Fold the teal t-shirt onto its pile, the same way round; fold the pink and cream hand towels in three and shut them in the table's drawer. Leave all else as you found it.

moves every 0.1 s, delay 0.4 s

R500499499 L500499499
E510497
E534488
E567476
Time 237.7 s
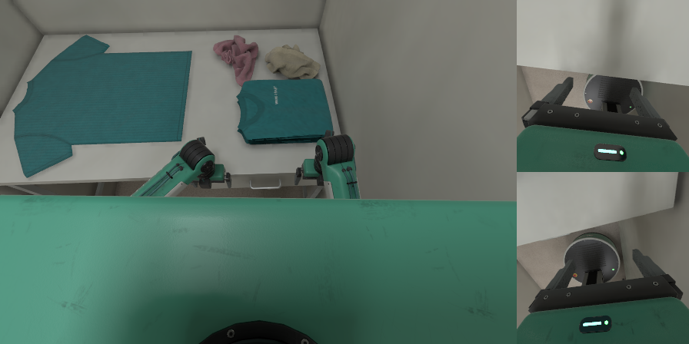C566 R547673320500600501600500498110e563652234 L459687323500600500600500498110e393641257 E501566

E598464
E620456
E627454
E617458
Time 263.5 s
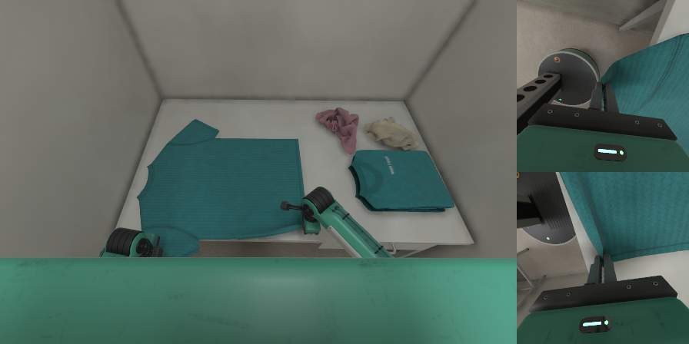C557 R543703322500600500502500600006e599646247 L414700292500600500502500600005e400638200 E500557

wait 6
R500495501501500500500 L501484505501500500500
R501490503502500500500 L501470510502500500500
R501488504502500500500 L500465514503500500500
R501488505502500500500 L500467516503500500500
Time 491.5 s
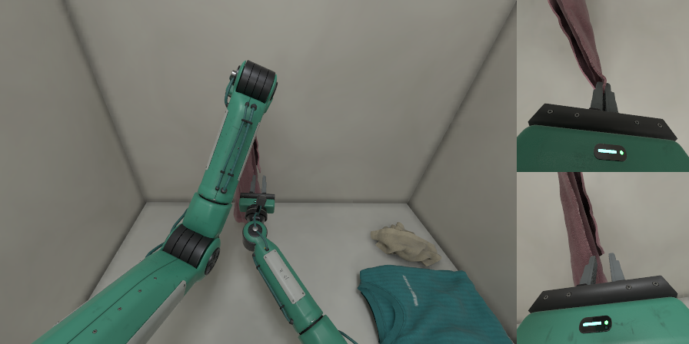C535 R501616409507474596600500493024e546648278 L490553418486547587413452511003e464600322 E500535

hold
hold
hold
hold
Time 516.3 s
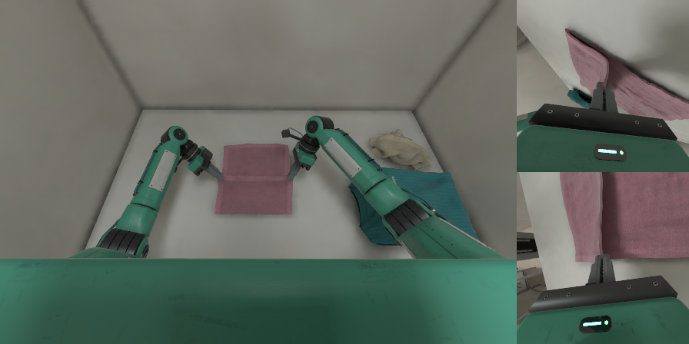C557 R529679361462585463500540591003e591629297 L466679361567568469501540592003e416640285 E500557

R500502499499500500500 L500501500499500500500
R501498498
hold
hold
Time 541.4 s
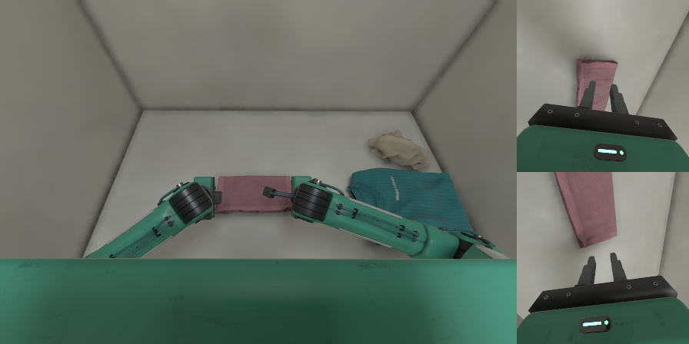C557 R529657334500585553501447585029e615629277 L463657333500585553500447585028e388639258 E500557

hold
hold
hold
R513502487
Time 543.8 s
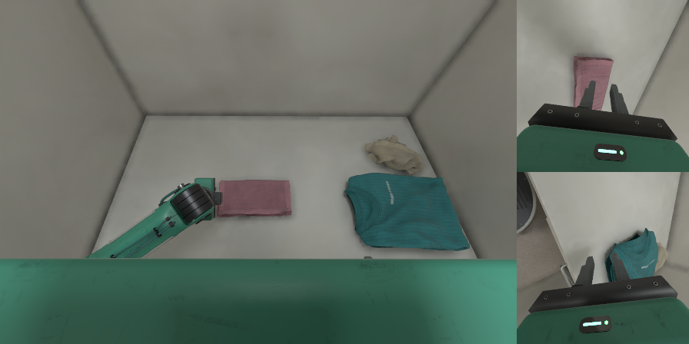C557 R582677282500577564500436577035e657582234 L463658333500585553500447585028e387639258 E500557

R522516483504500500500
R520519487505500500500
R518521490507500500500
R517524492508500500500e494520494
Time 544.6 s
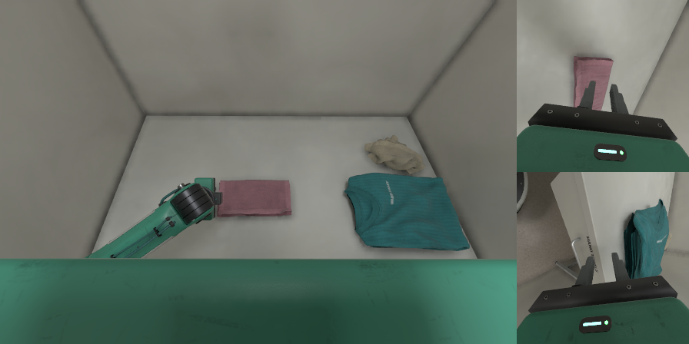C557 R604691263500567574500426567035e657579229 L463658333500585553500447585028e387639258 E500557

R512538495507501500500
R511539497508500499500
R509537498507500499500
R504523499504500500500
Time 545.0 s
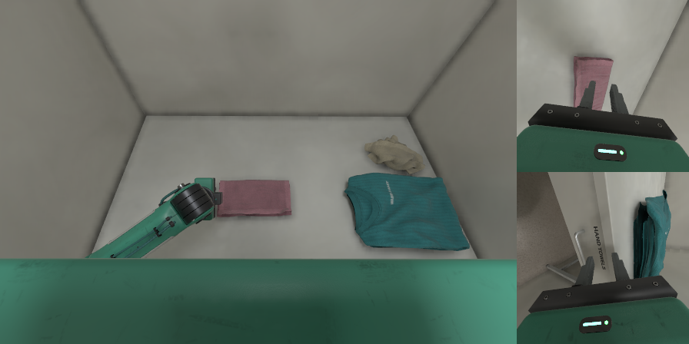C557 R611705260500557582500418557035e653592226 L463658334500585553500447585028e387639258 E500557

R501507499
hold
hold
hold
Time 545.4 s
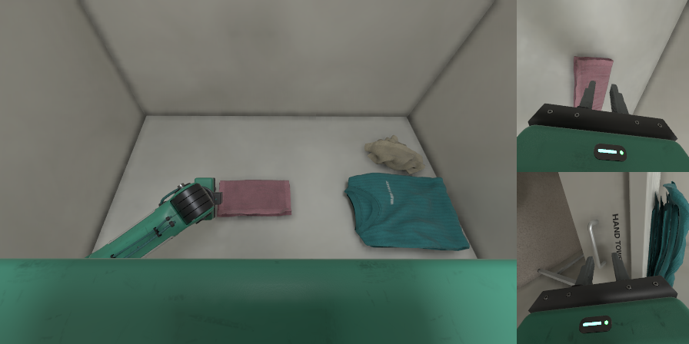C557 R616722259500548588500412548035e643608221 L463658334500585553500447585028e387639258 E500557

R500506509500500499497
R500513518
R499514521
R499513519
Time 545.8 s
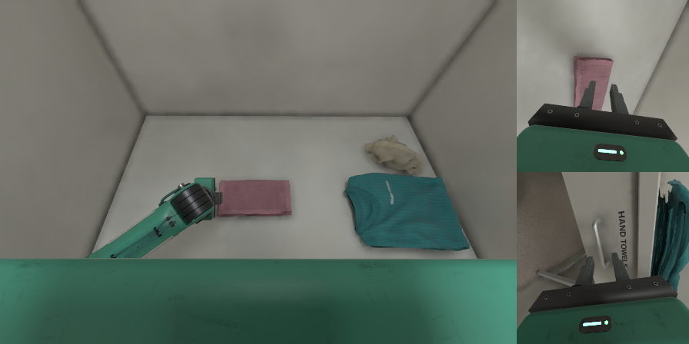C557 R616724259500547588500412547035e642610221 L463658334500585553500447585028e387639258 E500557

R500510516
R500508513500500500497
R500506509
R499503506
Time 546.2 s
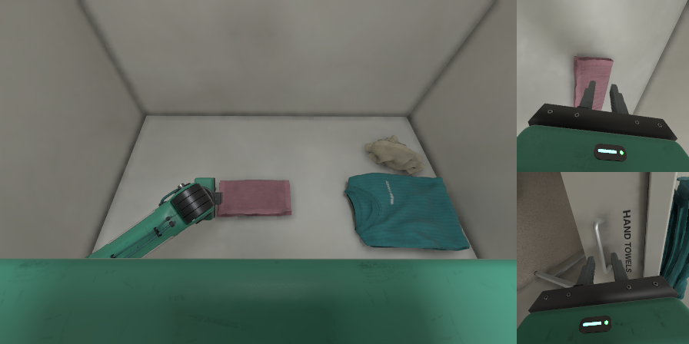C557 R616729265500547588500412547032e640614223 L463658334500585553500447585028e387639258 E500557

R499501503
hold
hold
R500499498500501500490
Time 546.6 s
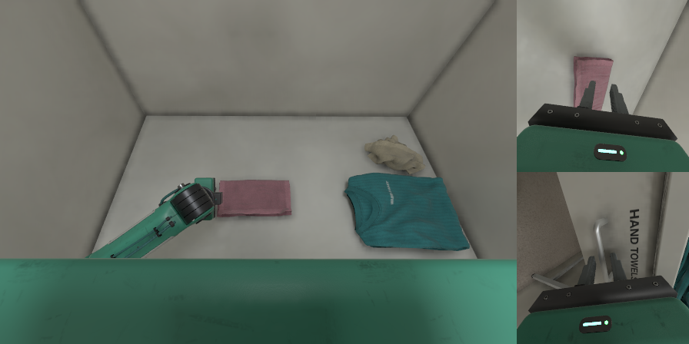C557 R617733271500547588500412547029e638617225 L463658334500585553500447585028e387639258 E500557

R500499499
R499499499500500500500
hold
R499499499500500500491
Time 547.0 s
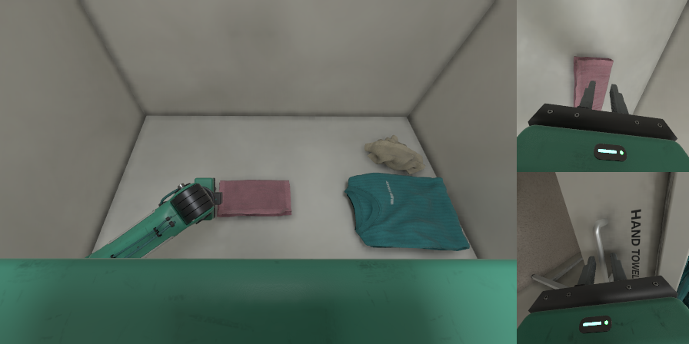C557 R617733272500547588500412547029e637617225 L463658334500585553500447585028e387639258 E500557

hold
hold
R499499500500500500495
R499499500500500500495
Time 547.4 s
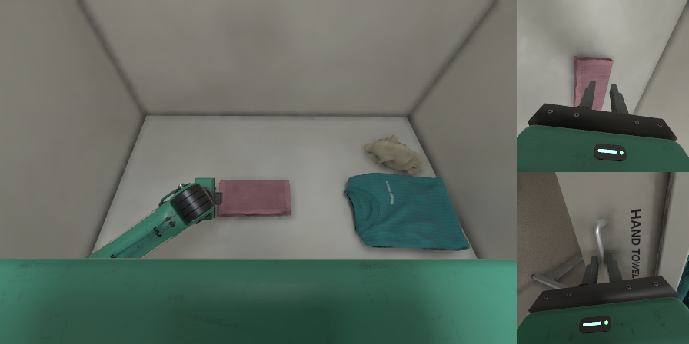C557 R617733272501547588500412547019e637617225 L463658334500585553500447585028e387639258 E500557

R499499500500500500495
hold
hold
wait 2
R499499497
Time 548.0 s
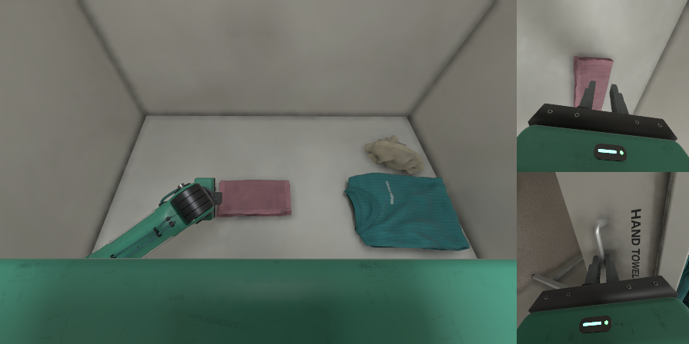C557 R617733272501547588500412547011e637617225 L463658334500585553500447585028e387639258 E500557

R499499495
R499499491
R499499486
R499499481
R499499478
R499499474
R499499471
R500499468
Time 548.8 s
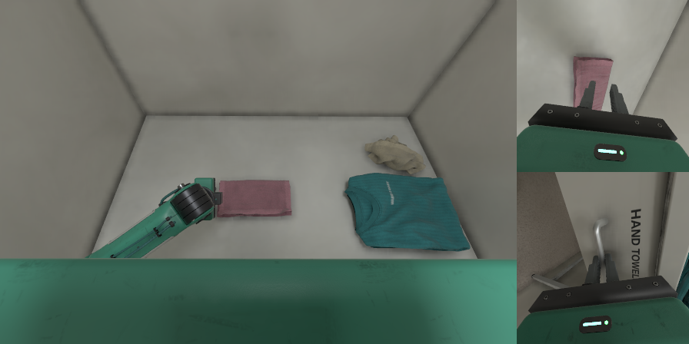C557 R617733271501547588500412547011e637617224 L463658333500585553500447585028e387639258 E500557

R500499464
R500499460
R500499458
R500499457e494502488
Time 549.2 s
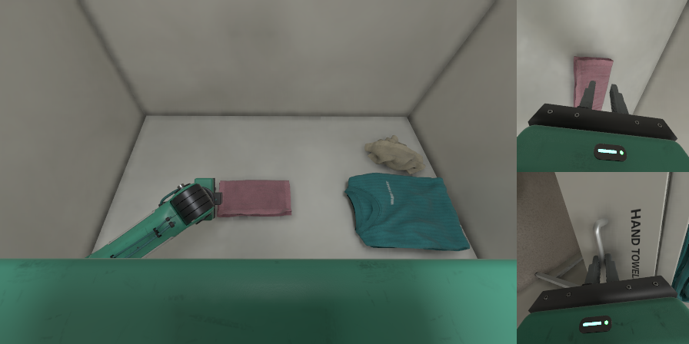C557 R616733263501546589500411546011e636618221 L463658333500585553500447585028e387639258 E500557

R500499456
R500499458
R500499461
R500498466
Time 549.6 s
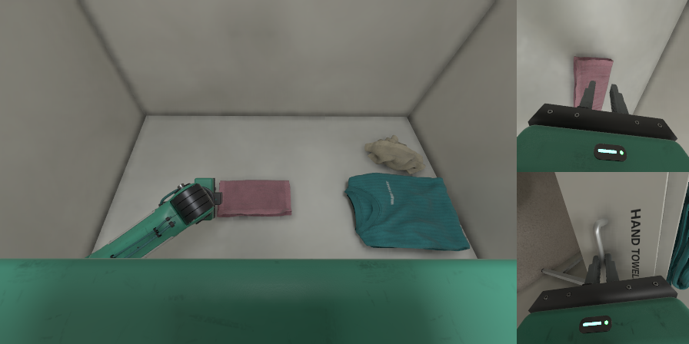C557 R616733250501546589500411546011e634618216 L463658333500585553500447585028e387639258 E500557

R501498470
R501498475
R501498478
R501498481
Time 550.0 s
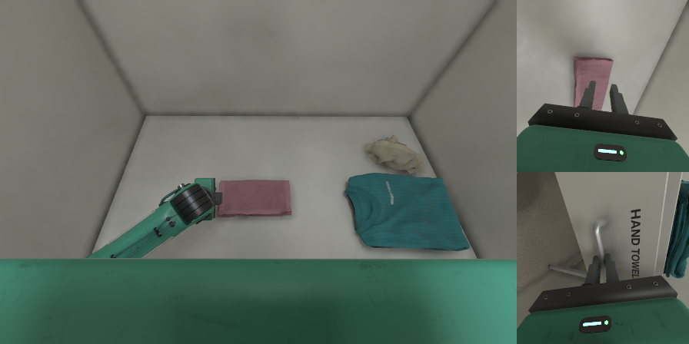C557 R616734235501546589500411546011e631620211 L463659333500585553500447585028e387639258 E500557

R501498484
R501498488
hold
hold
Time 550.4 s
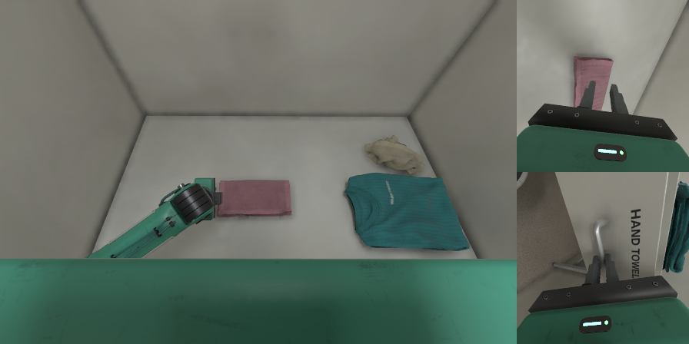C557 R616734226501547589500411547011e628621207 L463659333500585553500447585028e387639258 E500557

hold
E492501
E472503
E442505
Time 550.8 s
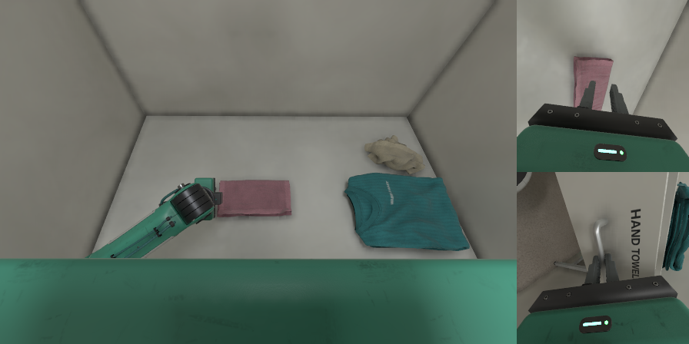C557 R616734223500547588500412547011e627622206 L463659334500585553500447585028e387639258 E500557

E409508
E381510
E362512
E355513
E360512
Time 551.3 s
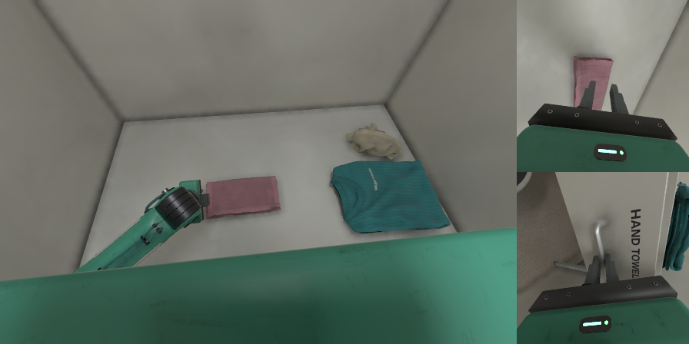C558 R617734241487547588493412546011e630621225 L449658327492585552488447584028e385639242 E492558

E378511
E405508
E441505
hold
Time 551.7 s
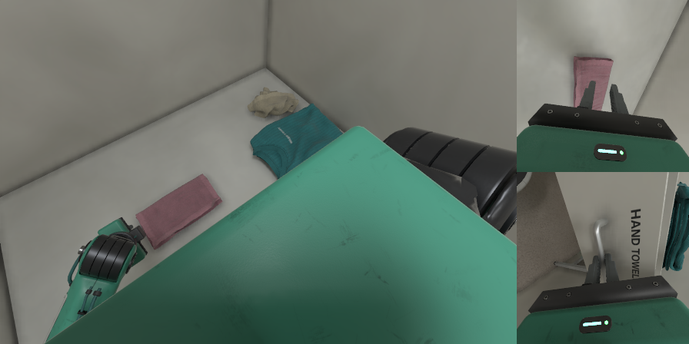C561 R594733306441547566469412535011e614621300 L406658285465585539443447563028e400638179 E458561

hold
hold
hold
hold
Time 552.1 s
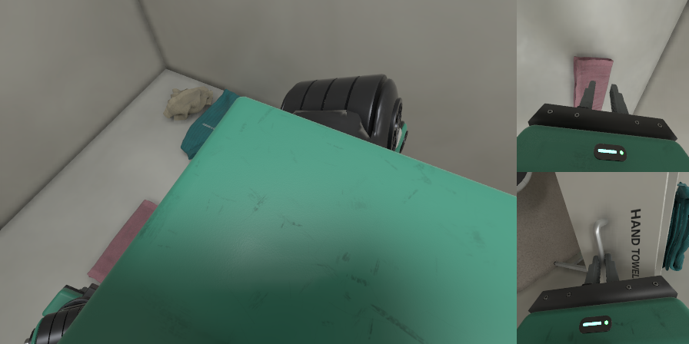C563 R560732337420547538458412520011e580620340 L395657247452585523423447537028e430638146 E435563

hold
R514498495
R523498491
R529498488
R529498488
R528498489
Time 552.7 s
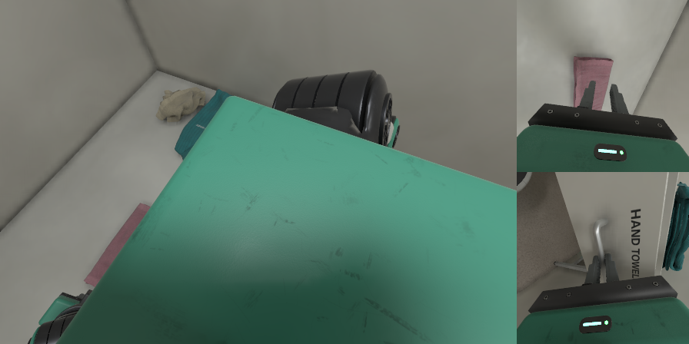C563 R557732339419547537457412519011e578620342 L394657244452585521423447535028e432638144 E434563

R527498489
R527498489
R528498489
R528498489
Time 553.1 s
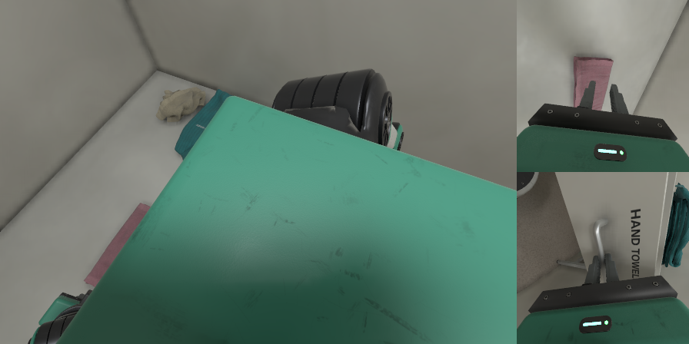C563 R566732335419546536458411519011e580622336 L394657244452585521423447535028e432638144 E434563

R526498490
R518498494
hold
R506498499
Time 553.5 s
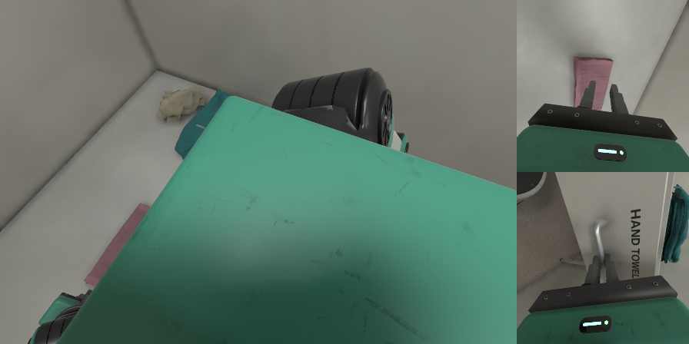C563 R574732331419546536458411519011e582624329 L394657244452585521423447535028e432638144 E434563

hold
E501500
E515499
E542496
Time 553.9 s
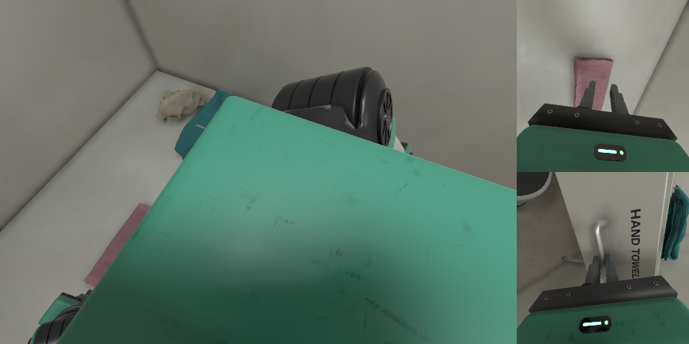C563 R580733329419547536457412519011e583625324 L394657244452585522423447535028e432638144 E434563

E575493
E607491
E631489
E643488
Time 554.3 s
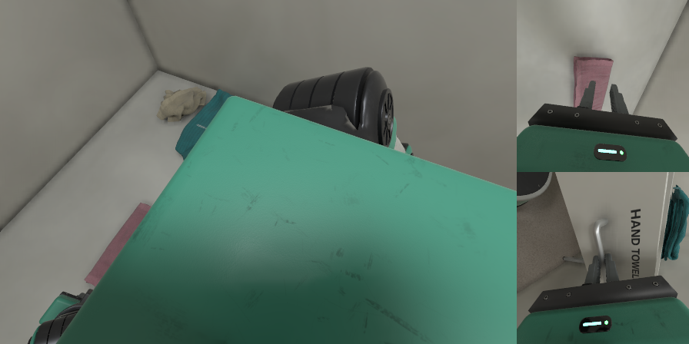C563 R581733327420547537458412520011e585625322 L394657246452585522423447536028e431638145 E435563

E643488
E632488
E610490
E578493
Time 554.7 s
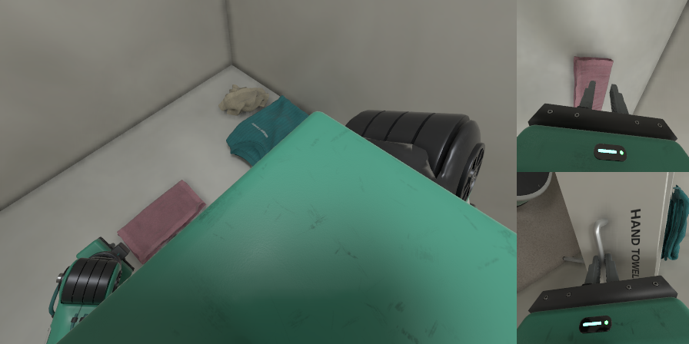C561 R610733288441547566469412535011e611626282 L406658285464585539443447563028e401638178 E458561

hold
hold
hold
hold
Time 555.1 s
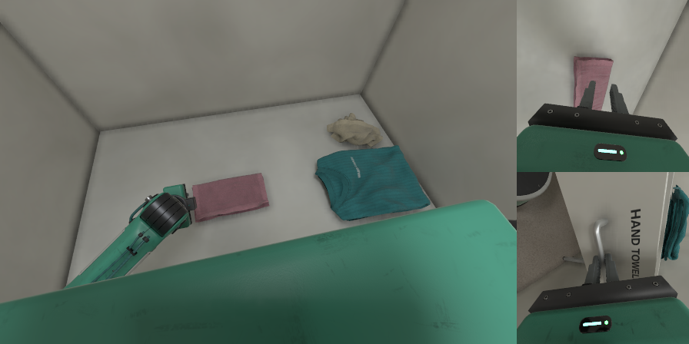C558 R620734217487547587493412546011e618626212 L449658327492585552487447584028e385639241 E491558

hold
hold
hold
R502498496500500500510
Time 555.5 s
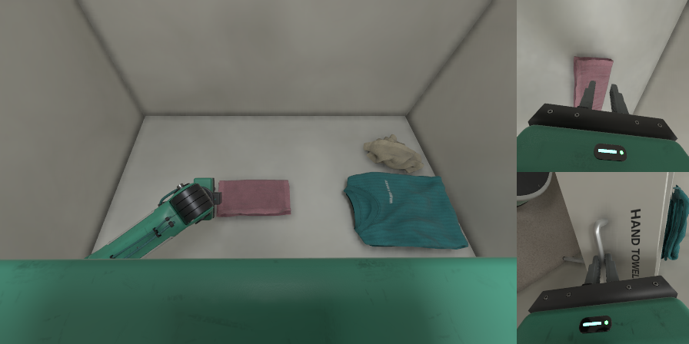C557 R616734199500547588500412547011e613627194 L463659334500585553500447585028e387639258 E500557

R502498497500500500517
R500499499
R499499499
R500495490
R500491480
R499487475
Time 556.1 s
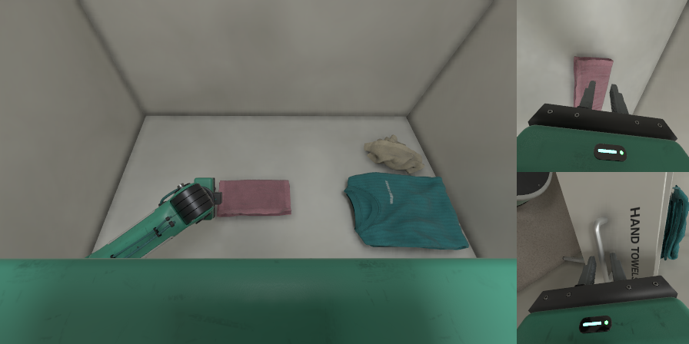C557 R616734198500547588500412547028e613626194 L463658334500585553500447585028e387639258 E500557

R499483476499501500500
R501479484496503502500
R501477495493505506503
R501473500491505507500
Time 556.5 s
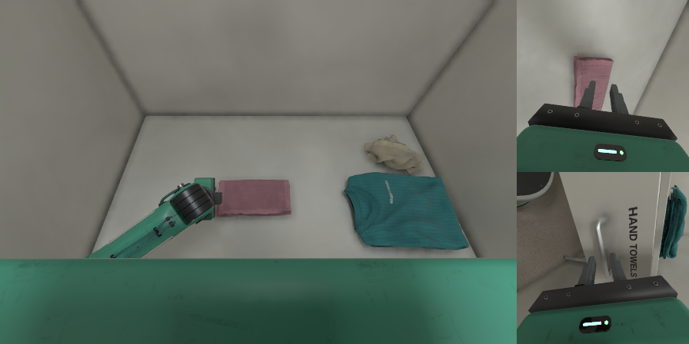C557 R616732195500547588500412547028e612626192 L463659334500585553500447585028e387639258 E500557

R500468500491505507500
R499465501491505508500
R499464501491505508500
R499464501492506507500
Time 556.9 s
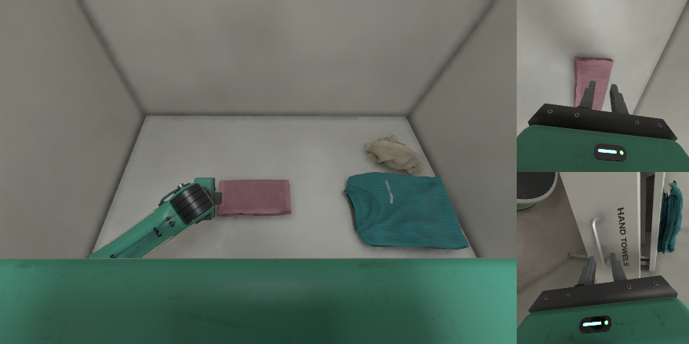C557 R617723188502552585506415552029e622617191 L463658334500585553500447585028e387639259 E500557

R499467501492506507503
R499473501492505508500e521476521
R499478501491506508505
R499483504491509507500
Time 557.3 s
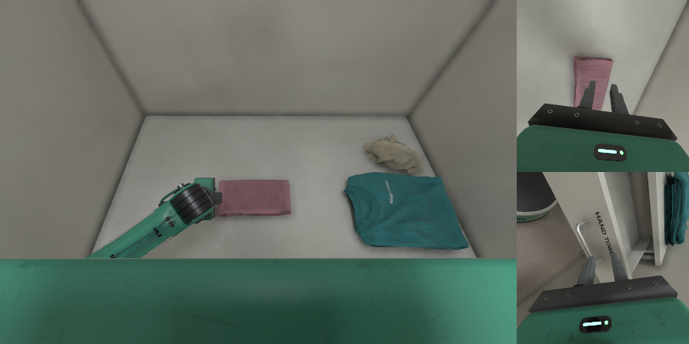C557 R617709188502564577520424562031e639601198 L463658334500585553500447585028e387639258 E500557

R500486505491511506504
R500488509491513505500
R500489513490513505505
R499490517490513506500
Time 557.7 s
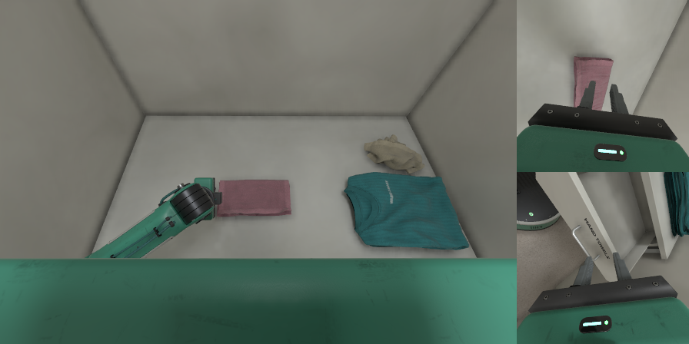C557 R616697188501574568534436569039e648589206 L463658334500585553500447585028e387639258 E500557

R499490521491513506504
R498490524491513506500
R498491526490513506505
R498491530490514505500
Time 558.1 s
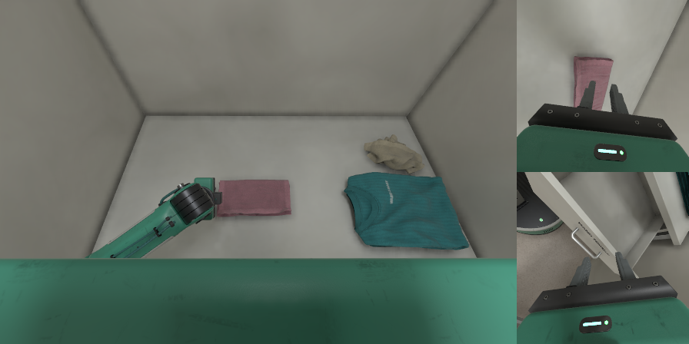C557 R617692192506583555552450570048e654581214 L463658334500585553500447585028e387639258 E500557

R497492532491513505504
R497493535491513506500
R497494536490513506505
R496495539490513506500
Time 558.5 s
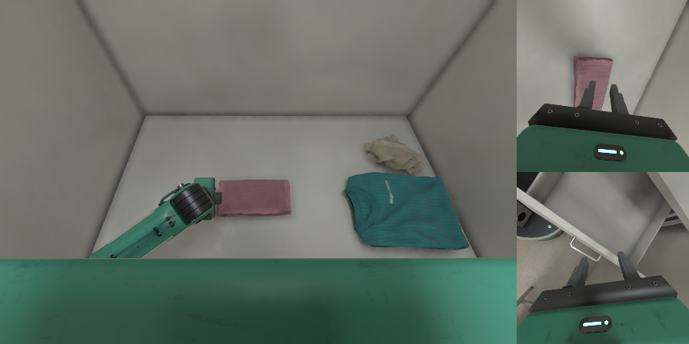C557 R616688202507591541569466564057e659571225 L463658334500585553500447585028e387639258 E500557

R496496540491513506504
R496497542491514505500
R496498540491513505500
R496499525494508504500
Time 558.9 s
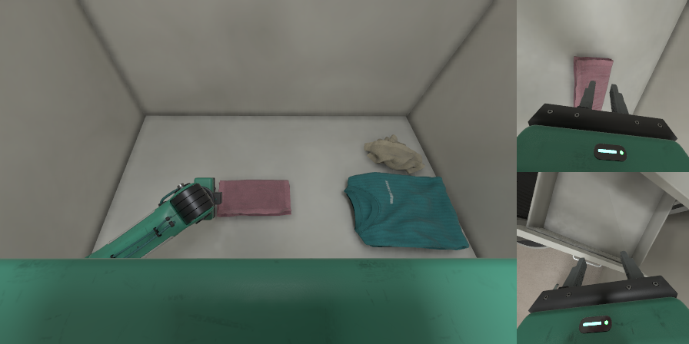C557 R616685218506597525583481552066e661560236 L463658334500585553500447585028e387639258 E500557

R498499508
hold
hold
hold
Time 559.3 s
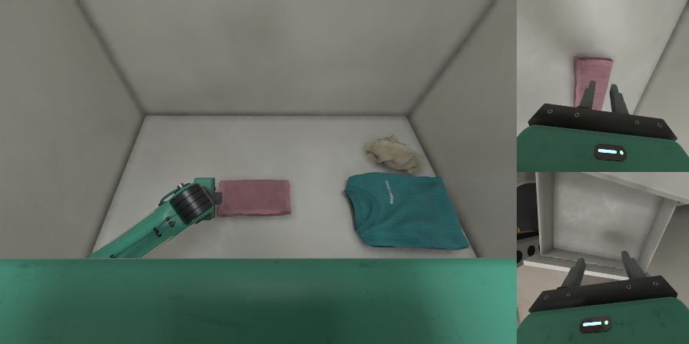C557 R614683236501599510593495536070e661550242 L463658333500585553500447585028e387639258 E500557

hold
hold
R499499498
hold
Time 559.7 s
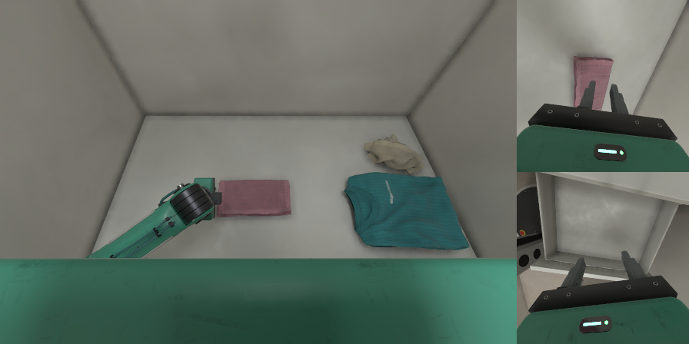C557 R614683238500600509594497534070e661549243 L463658333500585553500447585028e387639258 E500557

hold
hold
R486495515500502500500
R473490532499504500497
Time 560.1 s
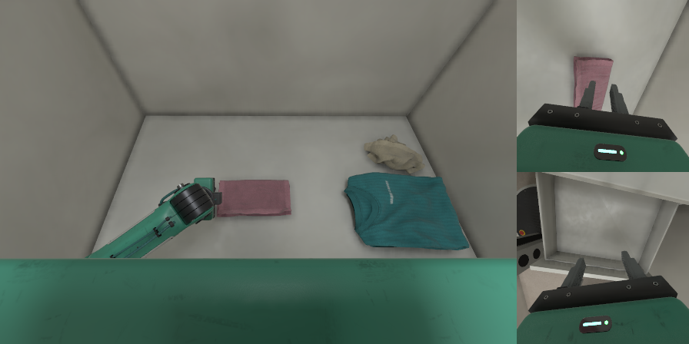C557 R614683238500600509594497534070e661550243 L463658333500585553500447585028e387639258 E500557

R468488538499505500500
R469489537499505500500
R470491536499505500500
R469492536500505501500
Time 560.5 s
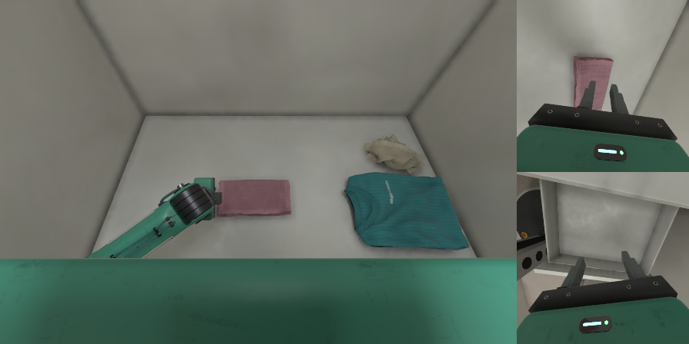C557 R610682243500600508595497532070e661550243 L463658333500585553500447585028e387639258 E500557

R469493536500505501500
R470494537499505500497
R470495537499504500500
R469496537499504500500
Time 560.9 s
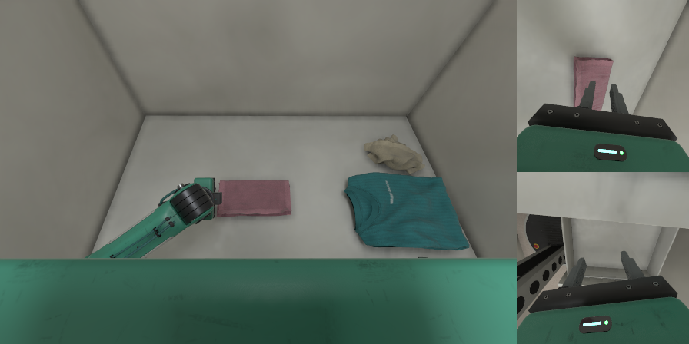C557 R597678259501600506597498524067e661557240 L463658333500585553500447585028e387639258 E500557

R469497537500505500500
R471498536500505500500
R471499536499505500500
R470499536499505501500
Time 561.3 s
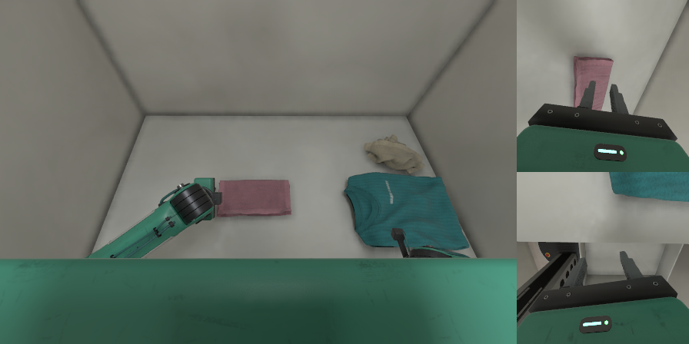C557 R584676276500600505598499518064e659575237 L463658333500585553500447585028e387639258 E500557

R470500536500504501500
R471501535500502501500
R470502535500501502500
R471504535500502502500
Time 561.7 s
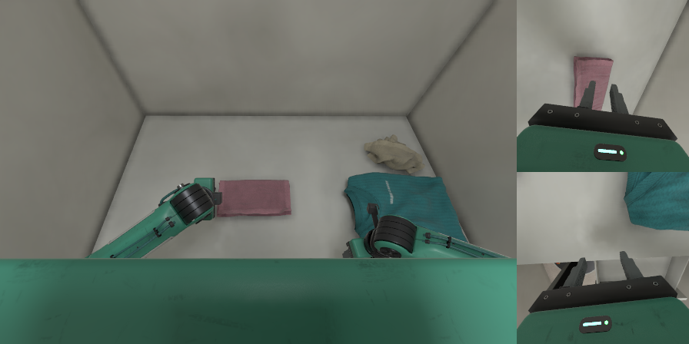C557 R574675290501600503599499511064e650599241 L463658333500585553500447585028e387639258 E500557

R471506535500502502500e470525531
R471506535500501502500
R472507535499501502500
R472509534499502502500
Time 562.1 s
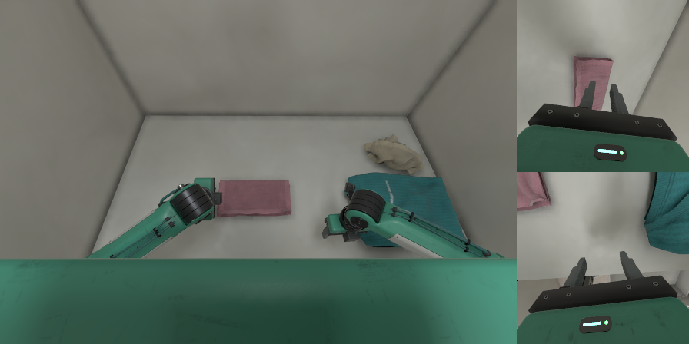C557 R559676308498600502600502507064e638617251 L463658333500585553500447585028e387639258 E500557

R471511535500502502500
R472512535500502502500
R472513535500502502500
R472513535500502502500
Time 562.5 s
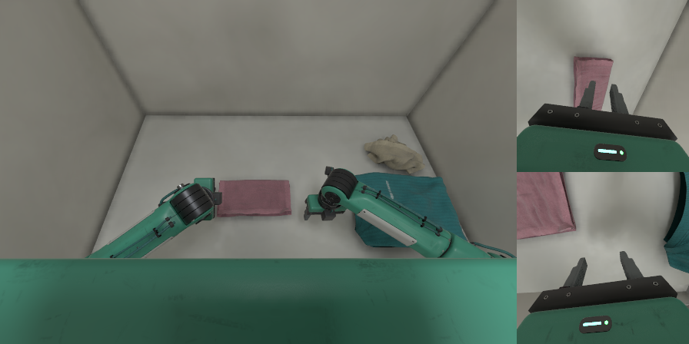C557 R547679324495600501600505504064e625627264 L463658333500585553500447585028e387639258 E500557

R473514534500501502500
R475514532500501502500
R484509519
R495502506
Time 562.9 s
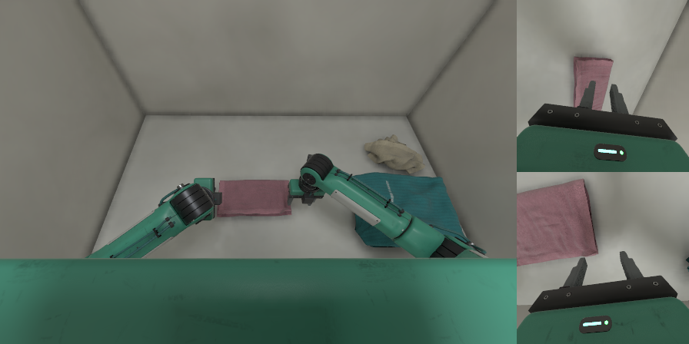C557 R535685340492600500600508501064e610633275 L463658333500585553500447585028e387639257 E500557

hold
hold
hold
hold
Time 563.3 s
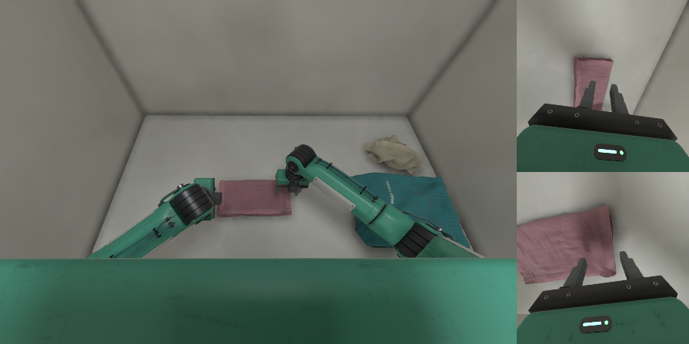C557 R527690350490600499600510500064e598635284 L463658333500585553500447585028e388639257 E500557

hold
R501499499
hold
hold
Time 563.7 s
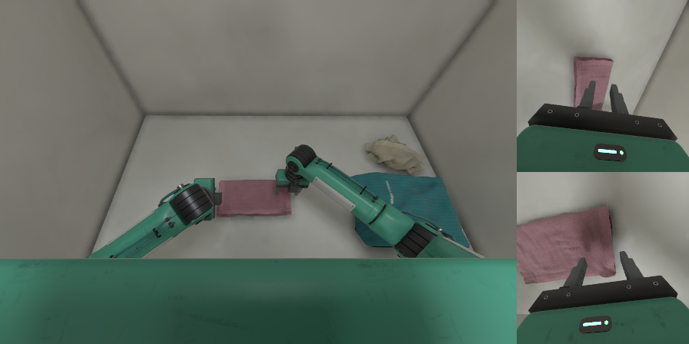C557 R527690351490600500600510500064e597635284 L463658333500585553500447585028e387639257 E500557

hold
R498508500
R495516502
R495518502
R498515501
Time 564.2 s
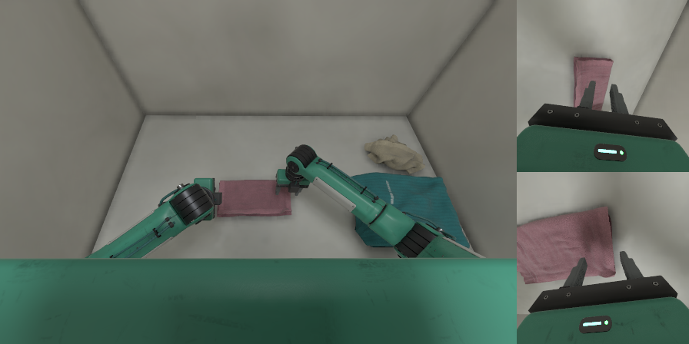C557 R527690351490600500600510500064e598635284 L463658333500585553500447585028e387639257 E500557

R499513499
R500512499
R500509499
R500505499500500500494
